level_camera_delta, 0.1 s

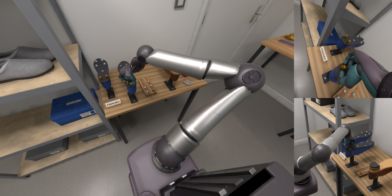R -110 456 458, 1 100 0, -88 1 47, 13, tips 18 27 106, 17 67 108, 6 44 74, -10 40 66, -21 39 60. Base. Camera 626, 0 79 61, 100 0 0

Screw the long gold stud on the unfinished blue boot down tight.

R499502502500451501493t500505500i501495500m500500500r500501500l500500500 B500500500
